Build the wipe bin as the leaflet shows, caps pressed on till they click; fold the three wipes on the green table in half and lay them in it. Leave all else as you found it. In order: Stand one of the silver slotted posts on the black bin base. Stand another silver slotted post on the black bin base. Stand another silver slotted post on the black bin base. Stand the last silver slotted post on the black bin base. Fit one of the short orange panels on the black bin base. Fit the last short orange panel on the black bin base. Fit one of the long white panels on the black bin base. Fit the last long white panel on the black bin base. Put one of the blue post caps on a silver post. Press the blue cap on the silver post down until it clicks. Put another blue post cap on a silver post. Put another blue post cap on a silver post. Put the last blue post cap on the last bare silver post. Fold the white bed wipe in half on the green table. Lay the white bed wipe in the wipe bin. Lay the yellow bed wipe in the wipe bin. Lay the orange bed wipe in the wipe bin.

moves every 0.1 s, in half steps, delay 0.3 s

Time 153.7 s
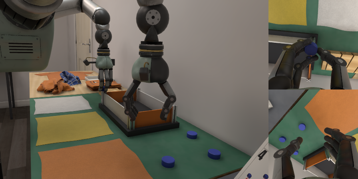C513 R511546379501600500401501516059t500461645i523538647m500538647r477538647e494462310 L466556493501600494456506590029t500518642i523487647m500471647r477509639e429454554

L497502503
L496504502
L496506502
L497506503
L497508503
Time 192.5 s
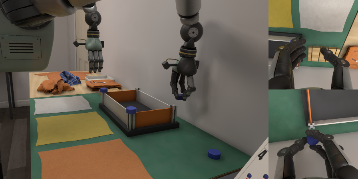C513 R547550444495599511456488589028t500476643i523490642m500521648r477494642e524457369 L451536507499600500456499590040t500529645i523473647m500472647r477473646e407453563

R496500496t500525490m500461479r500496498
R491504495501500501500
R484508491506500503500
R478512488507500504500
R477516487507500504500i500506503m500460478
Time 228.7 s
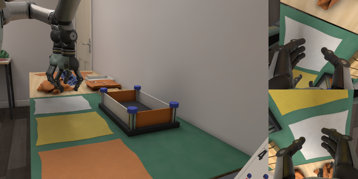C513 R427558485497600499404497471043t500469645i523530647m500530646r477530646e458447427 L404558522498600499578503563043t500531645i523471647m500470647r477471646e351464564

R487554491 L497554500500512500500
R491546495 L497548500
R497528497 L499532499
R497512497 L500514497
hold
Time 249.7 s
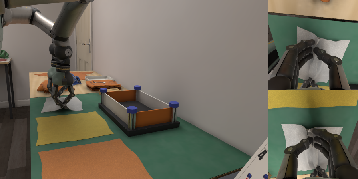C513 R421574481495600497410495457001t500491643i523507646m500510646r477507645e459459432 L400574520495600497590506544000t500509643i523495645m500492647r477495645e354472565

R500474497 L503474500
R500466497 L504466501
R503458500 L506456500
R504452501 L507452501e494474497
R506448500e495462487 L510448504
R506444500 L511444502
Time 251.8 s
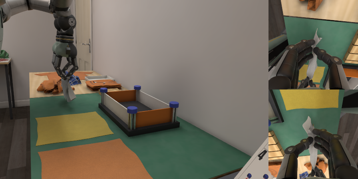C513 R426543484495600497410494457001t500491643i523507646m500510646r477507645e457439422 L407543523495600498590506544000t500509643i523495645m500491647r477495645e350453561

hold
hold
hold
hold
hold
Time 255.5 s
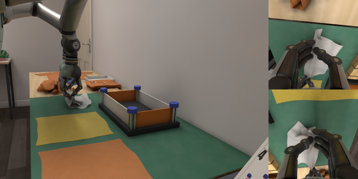C513 R428568489496600498410495457001t500491643i523507646m500510646r477507645e457456432 L411567529495600498590506544000t500509643i523495645m500491647r477495645e358461563

R462522476 L458526478
R472518483 L469518483
R482510490 L481510488
R490504493 L490504493
hold
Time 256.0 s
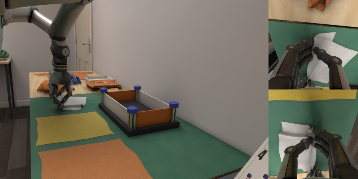C513 R417575484496600498410495457001t500491643i523507646m500510646r477507645e456461435 L399574524495600498590506544000t500509643i523495645m500491647r477495645e351470565

hold
L500498497
hold
Rt500496501i500505501m500503500r500505501 Lt500503500i500494501m500498499r500494501
Rt500485502i500515502m500513501r500515502 Lt500514501i500483501m500487500r500484501
Rt500478502i500520501m500519501r500520501 Lt500521502i500477501m500481500r500480501
Rt500481501i500518500m500517500r500518500 Lt500519501i500480500m500482500r500481500
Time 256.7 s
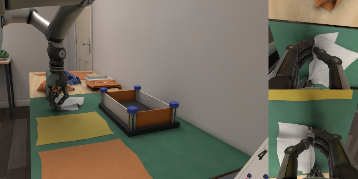C513 R415576482496600498410495457001t500491643i523507646m500510646r477507645e456462436 L396576522495600497590506544000t500509643i523495645m500491647r477495645e350471565

Li500488500r500488500
Rt500494500
Lt500503500
hold
hold
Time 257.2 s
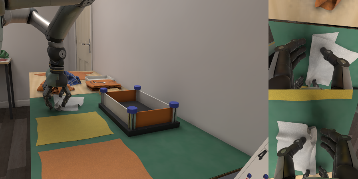C513 R415576482496600498410495457041t500471645i523529647m500529646r477528646e456462436 L396576522495600497590506544040t500529645i523471646m500472646r477472646e350471565

R500490497 L500490497
R501480499 L503478500
R508468500499504501500 L514466502500504500500
R515460498499508501500 L529460504500508500500
R525470499501510501500 L546470506500512500500
R533486500500514500500e512490484 L559484510500514500500e553478492
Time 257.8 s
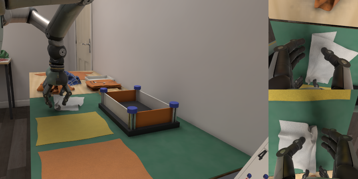C513 R415574483495600498410495457043t500469645i523530647m500530646r477529646e456461435 L397573523495600497590506544043t500531645i523470646m500471646r477471646e349470565

R534496501500516500500e509496490 L563494511500516500500
R533498503500518500500 L562496513501518499500
R533498500500518500500 L560496511501518499500
R533498500500516500500 L559498510500518500500
R530506500501514499500 L556506510500516500500
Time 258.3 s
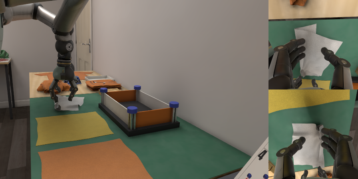C513 R423569483494600498405494468043t500469645i523530647m500530646r477529646e459457431 L411568526495600498595506532043t500531645i523470646m500471646r477471646e359465564

R525516499501514499500 L549516509501514499500
R516520501 L529522504
R506518500 L507518501
R497510497500500500500 L499510499
hold
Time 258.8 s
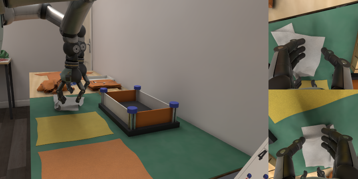C513 R431571484495600499402494482043t500469645i523530647m500530646r477529646e463459427 L426571529494600499598506517043t500531645i523470646m500471646r477471646e372464561

hold
hold
R502508491 L497508497
R502518486 L494518497
R501522487 L494520497
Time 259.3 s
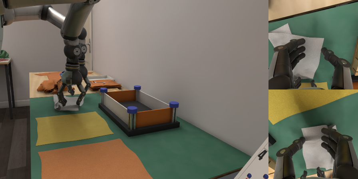C513 R431573484494600499402494483043t500469645i523530647m500530646r477529646e463461428 L426573529495600499598505518043t500531645i523470646m500471646r477471646e373466560

R501518493 L497516497
R500512497 L500512497
R497508497 L500508497
hold
Rt500499500
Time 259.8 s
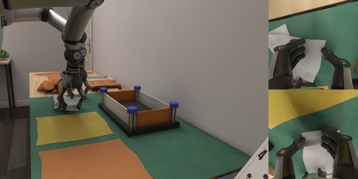C513 R432578482494600499402494483043t500469645i523530647m500530646r477529646e464464427 L426577529495600499598505517043t500531645i523470646m500471646r477471646e374468560

hold
Lt500501500
Rt500501500i500498500m500499500r500499500 Lt500499500i500501500m500501500r500501500
Rt500504500i500495500m500495500r500496500 Lt500496500i500504500m500504500r500505500
L499500499
Ri500495500m500495500r500496500 Li500504500m500504500r500505500
Rt500504500i500495500m500495500r500496500 Lt500496500i500504500m500504500r500505500
Rt500504500i500495500m500496500r500496500 Lt500496500i500504500m500504500r500505500
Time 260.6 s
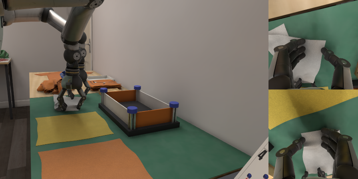C513 R432578482495600499402495483042t500469645i523528647m500529646r477528646e464464428 L426578529495600499598505517041t500530645i523471646m500472646r477472646e374468560

Ri500495500m500496500r500496500 Lt500495500i500504500m500504500r500505500
Rt500505500i500495500m500496500r500496500 Li500504500m500504500r500505500
Ri500495500m500496500r500496500 Lt500495500i500504500m500504500r500505500
Ri500495500m500496500r500496500 Lt500495500i500504500m500504500r500505500
Rt500505500i500495500m500496500r500496500 Lt500495500i500504500m500504500r500505500
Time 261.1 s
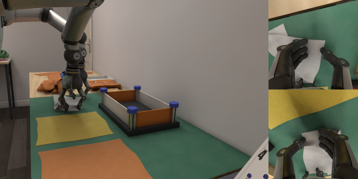C513 R432578482495600499402495483034t500470645i523521647m500522646r477523646e464464428 L426578529496600499598504517032t500528645i523477646m500478646r477479646e374468560

Ri500495500m500496500r500496500 Lt500494499i500504500m500504500r500505500
Rt500505500i500495500m500496500r500496500 Li500504500m500504500r500505500
Rt500506500i500495500m500496500r500496500 Lt500494499i500504500m500504500r500505500
Ri500495500m500496500r500496500 Lt500495500i500504500m500504500r500505500
Ri500495500m500495500r500496500 Li500504500m500504500r500505500
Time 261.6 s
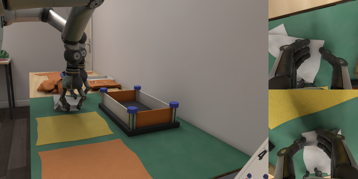C513 R432578482496600499402496483027t500471645i523514647m500516646r477517646e464464428 L426578529496600499598504517023t500524645i523483646m500483646r477487646e374468560

Rt500507499i500495500m500495500r500496500 Lt500495500i500504500m500504500r500505500
Ri500495500m500495500r500495500 Lt500495500i500504500m500504500r500505500
Rt500507499i500494500m500495500r500495500 Lt500494500i500504500m500504500r500505500
Ri500495500m500495500r500495500 Lt500494500i500504500m500504500r500505500
Rt500507499m500495500r500495500 Lt500494499i500504500m500504500
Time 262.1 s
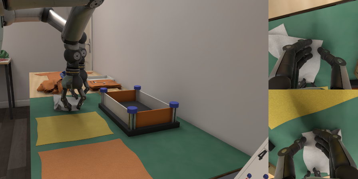C513 R432578482496600499402496483020t500472646i523507647m500510646r477512646e464464428 L426578529495600499598505517014t500520645i523489646m500489646r477494647e374468560

Rm500495500r500495500 Lt500493499i500504500m500505500
Rt500507499m500496500r500495500 Lt500493499i500505500m500505500
Rr500495500 Li500505500m500505500
Lt500498499i500502500m500503500
Rt500507500 Lt500494498i500501499m500503498r500502499
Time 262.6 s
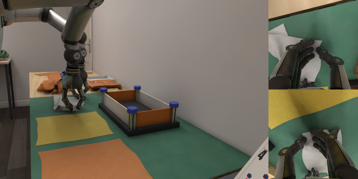C513 R432578482496600499402496483012t500474646i523501647m500503647r477505647e464464428 L426578529496600499598505517004t500516645i523494646m500494647r477499647e374468560

Rm500499500 Lt500491496i500502498m500505497r500504498
Rt500507500
Rt500508499
Rt500508499
Rt500508499
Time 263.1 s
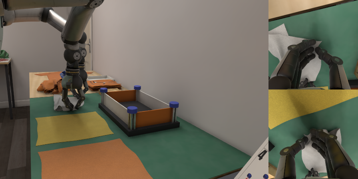C513 R432578482495600499402495483006t500477646i523500647m500501647r477501647e464464428 L426578529495600499598505517000t500513645i523498646m500495647r477502646e374468560

Rt500508499
Rt500508499
Rt500509499
Lm500506498
Rt500509499
Rt500509499
Rt500509499
Rt500510498
Rt500510498
Rt500510498
Rt500510498
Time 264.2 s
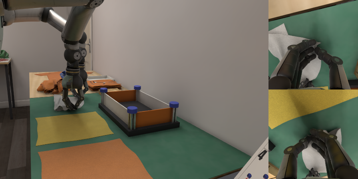C513 R432578482496600499402496483000t500485647i523500647m500501647r477500647e464464428 L426578529495600499598505517000t500512644i523498645m500495647r477503645e374468560

Rt500510498
Rt500507497i500499499
Rt500510496i500497499m500495498r500497499
Rt500512494i500496498m500494497r500496498
hold
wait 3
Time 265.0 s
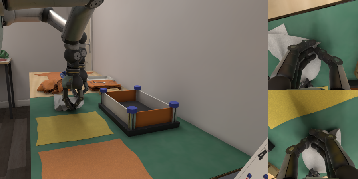C513 R432578482495600499402495483000t500490646i523498646m500503648r477498646e464464428 L426578529495600499598505517000t500512644i523498645m500495647r477503645e374468560

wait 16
R496502496 L496500499
R496498496 L496496499
R496494496 L499492499e501492499
R497490497 L499490499i500501500e501490499
R499484499 L500486497
R500482497 L500482497
R500484497 L498482496
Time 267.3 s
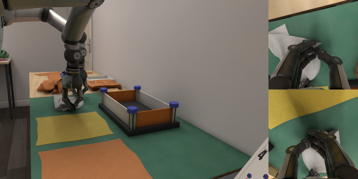C513 R432578482495600499402494482000t500491646i523497645m500504648r477497645e464464427 L426577529495600499598505518000t500511644i523499645m500495647r477503645e374468560

R500484497 L498484496
R499488499 L499488499
R499496499
Lm500504498r500496500
Rt500503500i500507502m500500499r500507502
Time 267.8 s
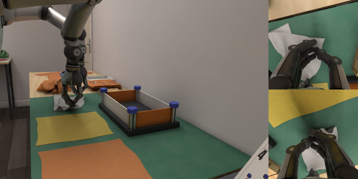C513 R432574482494600499402494483000t500491646i523497645m500504648r477497645e464461426 L426573529495600499598505518000t500509643i523500645m500495647r477503645e373465560

Lt500499500i500498501m500503499r500495501
Rt500503499r500506501 Lt500500501
Rm500498499 Lm500503499
Ri500501500 Lt500499500
Rt500503499m500497499
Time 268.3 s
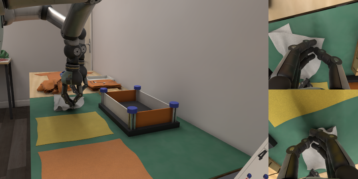C513 R432573482494600499402494483000t500491646i523501646m500506648r477501646e464461426 L426573529495600499598505518000t500509643i523500645m500495647r477500645e373465560

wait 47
R493484499e496488502 L487484494
R487472499t500498499i500505500m500502499r500505500e492480503 L473472491t500503500i500494501m500498499r500494501
R483466501t500484500i500519501m500513500r500519501e490476502 L466466490t500516501i500480502m500483500r500480502
R483466501t500472500i500525501m500525500r500525501e490480502 L466466490t500526501i500471501m500471500r500471501
R486468501t500472499i500527500m500521500r500528500e494484500 L468468490t500526500i500470500m500475500r500470500
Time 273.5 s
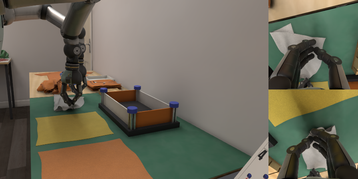C513 R431571482494600499402494483000t500492646i523504647m500507648r477504646e464460426 L424571529495600499598505517000t500510644i523498646m500495648r477498646e372465561

R489472501i500520499m500520499r500520499 L474472490i500480499m500481499
R494484500m500512499 L484484494m500490499
hold
R500498497 L499498499t500502500
hold
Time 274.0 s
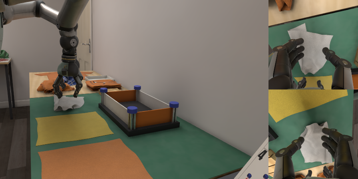C513 R427563483494600499402494483051t500464645i523534647m500532647r477535647e462455426 L416563527495600499598505518052t500536645i523465647m500466647r477465647e363462562

Rt500502500i500498500m500498500r500498500 Lt500502500i500499500m500498500r500499500
R494500497500498500500t500505500i500495500m500495500r500495500 L496498496t500505500i500495500m500495500r500495500
R491502498500494500500 L490500493t500509500i500492500m500492500r500492500
R484504499501488499500t500505500i500495500m500495500r500495500 L484504491t500511500i500489500m500490500r500489500
R482506500501484499500t500505500i500495500m500495500r500495500 L478508488500500497500t500512500i500488500m500489500r500489500
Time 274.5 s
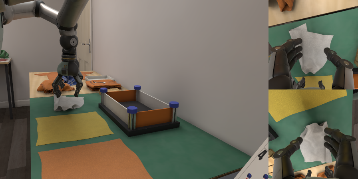C513 R427563483494600499402494482057t500462645i523537647m500537647r477537646e462454426 L416563527495600499598505518060t500539645i523462647m500462647r477462647e363462562

R479508500501482499500t500505500i500495500m500495500r500495500 L474508487t500510500i500490500m500490500r500491500
R477508498501482499500t500502500i500499500m500499500r500499500 L474508487i500494500r500494500
R476508497500480497500t500505499i500497499m500497499r500498499 L474508487
R477508498500480497500t500501500i500499500m500499500r500500501 L477508487
R479508500501482499500t500503500i500498500m500498500r500498500 L474508487501500499500
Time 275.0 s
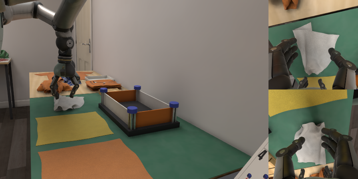C513 R423565483495600499405495470043t500469645i523529647m500529647r477530647e460455429 L411565525496600499598504517088t500553645i523447647m500448647r477448647e359463563

R479508500501482499500t500500501i500499500r500499500 L474508487
R476508500501482499500 L474508487
R477508498501482499500r500499500 L475510488500502497500e487504499
R480512498501482499500 L477512487e485506502
R480516498501484499500t500500499m500501500 L480514487
